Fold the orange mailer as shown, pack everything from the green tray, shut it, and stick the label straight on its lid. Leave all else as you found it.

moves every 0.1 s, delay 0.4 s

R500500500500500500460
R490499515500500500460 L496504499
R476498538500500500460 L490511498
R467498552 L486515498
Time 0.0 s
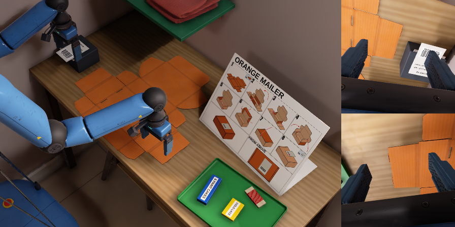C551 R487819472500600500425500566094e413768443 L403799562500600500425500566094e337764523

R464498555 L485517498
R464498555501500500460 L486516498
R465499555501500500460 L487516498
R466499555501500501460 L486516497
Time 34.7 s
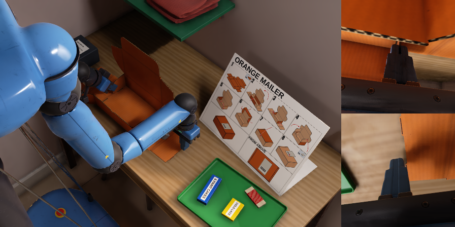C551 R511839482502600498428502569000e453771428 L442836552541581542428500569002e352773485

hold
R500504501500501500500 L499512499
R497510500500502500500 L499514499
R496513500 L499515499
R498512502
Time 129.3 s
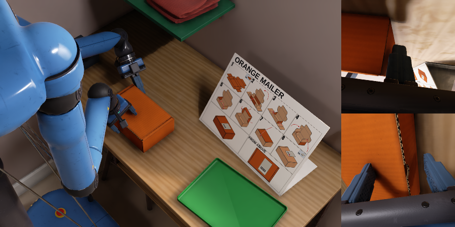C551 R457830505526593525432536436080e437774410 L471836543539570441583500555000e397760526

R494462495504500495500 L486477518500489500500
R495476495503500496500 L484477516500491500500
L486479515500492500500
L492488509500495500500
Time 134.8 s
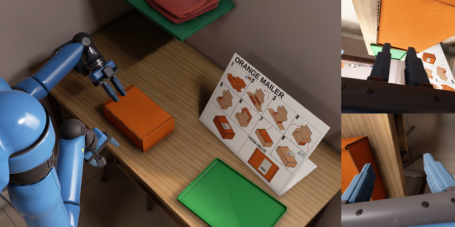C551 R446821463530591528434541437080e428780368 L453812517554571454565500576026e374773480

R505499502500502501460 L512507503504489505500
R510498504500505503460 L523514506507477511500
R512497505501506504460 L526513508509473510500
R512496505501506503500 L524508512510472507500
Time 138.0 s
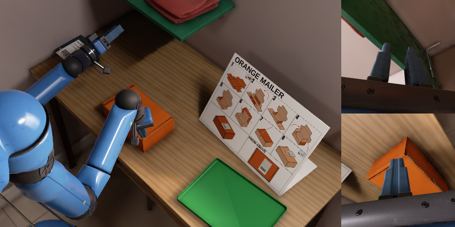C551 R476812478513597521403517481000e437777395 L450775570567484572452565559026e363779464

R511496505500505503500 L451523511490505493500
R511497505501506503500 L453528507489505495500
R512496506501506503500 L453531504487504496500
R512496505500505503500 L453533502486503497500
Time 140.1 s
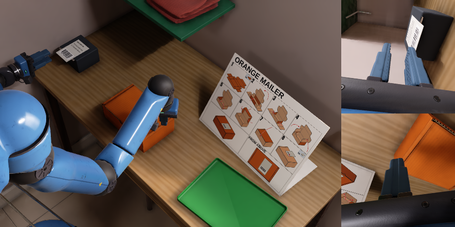C551 R494807487503598521401500512000e450770409 L378815575572506569495600496026e351779463

L506516506502499498500
L511530512503499496500
L513527513503500497500
L513516512502500498500
L514508513
L514503513
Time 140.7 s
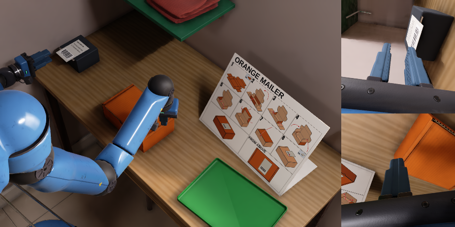C551 R494806486503598521401500512000e450770409 L379817576572505569497600497026e351779466

L513500511
L509500508
L505500505
hold
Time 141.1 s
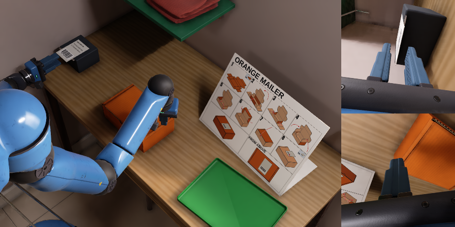C551 R494807487503598520401500512000e450770409 L385826582572499569500600500026e350775480

hold
hold
L499499499500500500474
hold
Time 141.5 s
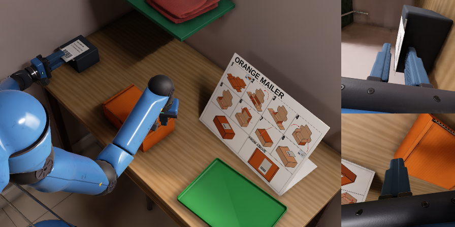C551 R494807487503598521401500512000e450770409 L389826586572500569500600500026e351774485

L500500500
hold
hold
hold
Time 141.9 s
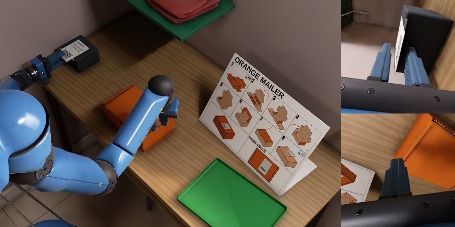C551 R494807487503598521401500512000e450770409 L389826586572500569500600500026e351774485

hold
hold
L499494499
L497487497
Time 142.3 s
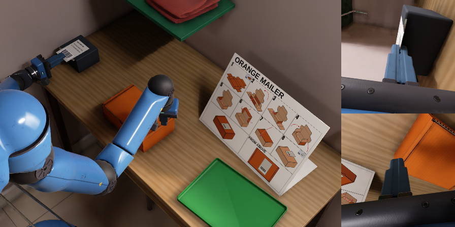C551 R494807487503598521401500512000e450770409 L389826586572500569500600500000e351774485

L492480492498500502500
L487473487497500504500
L485472486497500504500
L491483492498500502500
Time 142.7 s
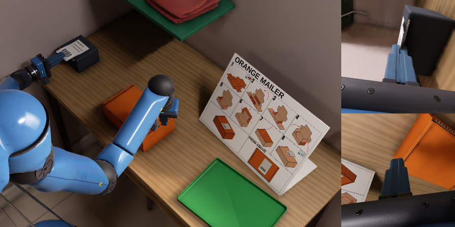C551 R494807487503598520401500512000e450770409 L389824586572500569500600500000e351774484

L497494498
hold
hold
hold
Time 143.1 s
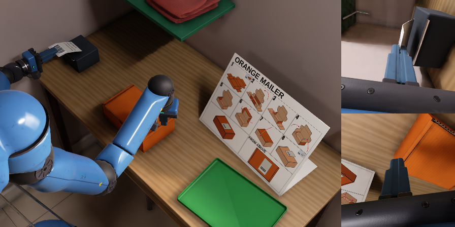C551 R493806486503598521401500512000e450770409 L383814581572507569495600496000e352778469

hold
L519495480509498494500
L538492461518496488500
L543493453518494488500
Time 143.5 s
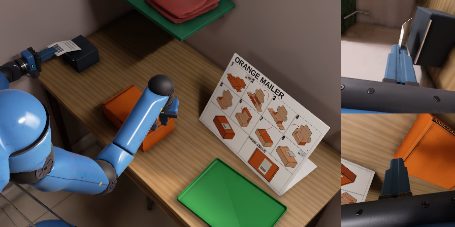C551 R494807487503598520401500512000e450770409 L383813581572507569495600495000e352779467

L541493454515494489500
L542494453511494491500
L541495454507494493500
L541497454504496496500
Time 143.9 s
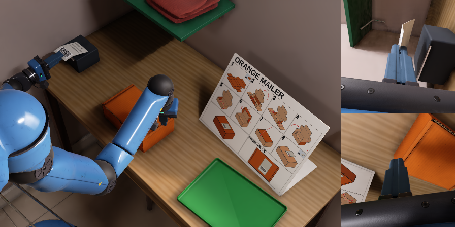C551 R493807487503598520401500512000e450770409 L394811571569488571506599512000e353779461

L542498454501497498500
L542498454498498500500
L543499454495499502500
L544499455492501504500
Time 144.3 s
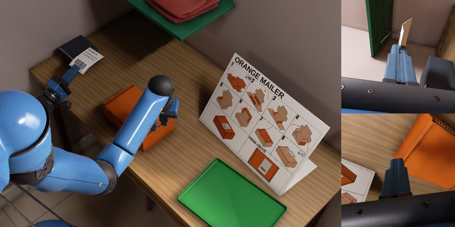C551 R494807487503598520401500512000e450770409 L413809551560470574515595527000e353780449

L544500455489503506500
L543501456488505509500
L543502456486507511500
L540502459486509512500
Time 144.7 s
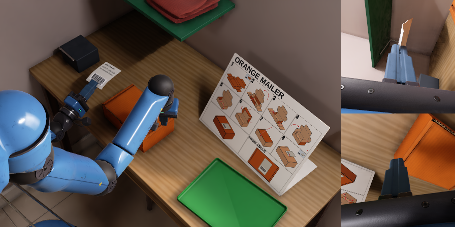C551 R494807487503598521401500512000e450770409 L432808531557474578513597522000e346779445

L536502462486510513500
L530502469488509511500
L517500482493506506500
hold
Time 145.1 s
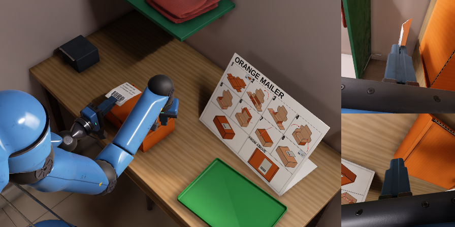C551 R494807487503598521401500512000e450770409 L451809512565498576500600502000e341779449

hold
hold
hold
hold
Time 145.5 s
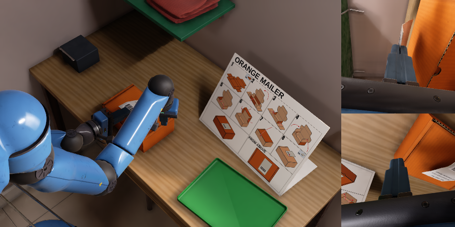C551 R494807487503598521401500512000e450770409 L461810501572517567487599488000e343779451

hold
L500501501
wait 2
L507506507
R499500503 L513513513
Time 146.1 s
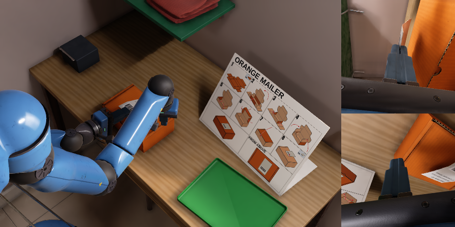C551 R494807487503598521401500512000e450770409 L461810501572517567487599488000e342779451

R493504517 L510514509
R487508531 L503513502
R484508537 L498514499
R483508538 L495516497
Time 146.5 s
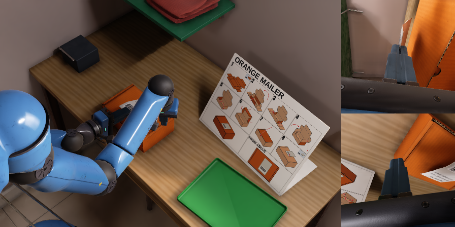C551 R493806487503598521401500512000e450770409 L462811503572517567487599488000e344779451

R482508538 L495515496
R483508537 L497512497
R484508538 L499508498
R485507536 L499504499
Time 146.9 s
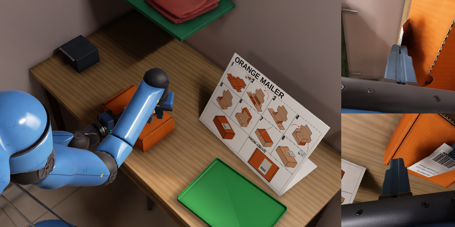C551 R489809498503598520401500512000e450766416 L465817505572517567487599488000e349780451

R490504521
R497500507 L499501500
R500499500 L500500499
hold
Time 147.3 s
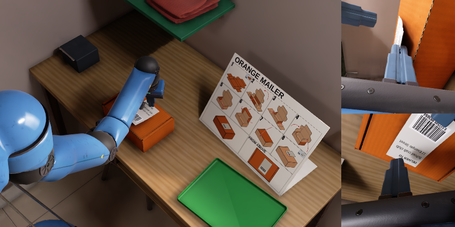C551 R481813515503598520401500512000e450758429 L463823503572517567487599489000e349780451

hold
hold
hold
hold
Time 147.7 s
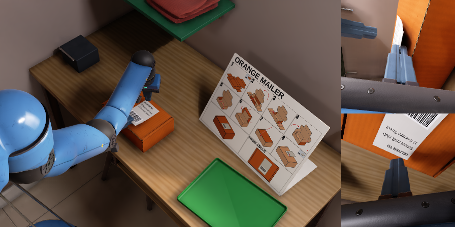C551 R478814520503598520401500512000e449754433 L463823504572517567487599488000e349780451

L500500499
hold
hold
hold
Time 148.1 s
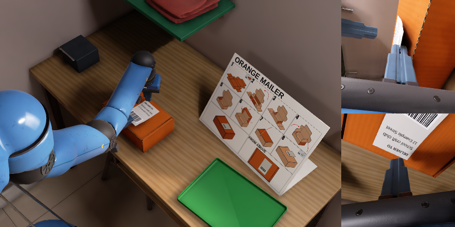C551 R478814520503598521401500512000e449755433 L463823503572517567487599488000e349780451

R500511500 L500498500500500500512
R500522500 L500497500
R500522500 L500496500
R500517500 L501496500
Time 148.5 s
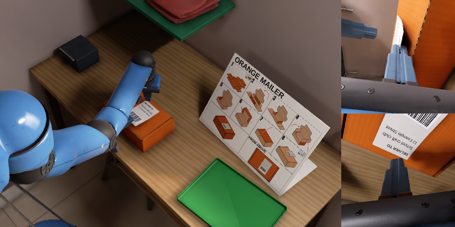C551 R478814520503598521401500512000e449755433 L463823503572517567487599488000e349780451

R500513500 L500498500
R500510500
R500506500
R500507499
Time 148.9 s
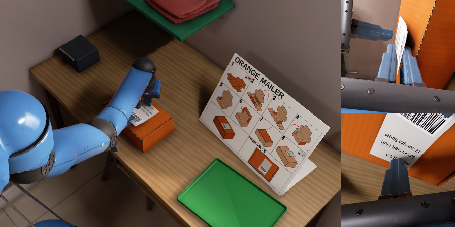C551 R478823520503598520401500512000e450754434 L463822503572517567487598488012e349780451

hold
hold
hold
hold
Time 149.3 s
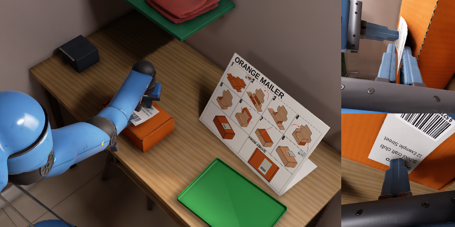C551 R479825520503598521401501512000e450753435 L463821503572517567487599489012e349780451

L501501501
L501501502
R499507499500500501500
L501500501
hold
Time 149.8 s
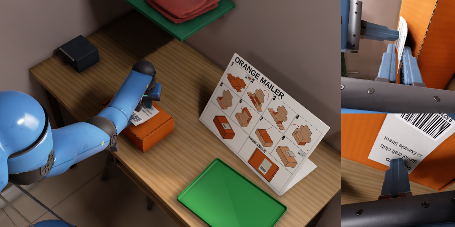C551 R479825520503598521401501512000e450753435 L463822503572517567487599488012e349780451

L500500500
L497500498
L494500495
L489499490
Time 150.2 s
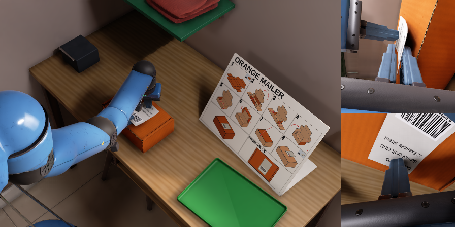C551 R479825520503598521401500512000e450753435 L463822503572517567487599488012e349780451

L483498485
L477495480
R500506499 L474490477
R499502499 L472487475
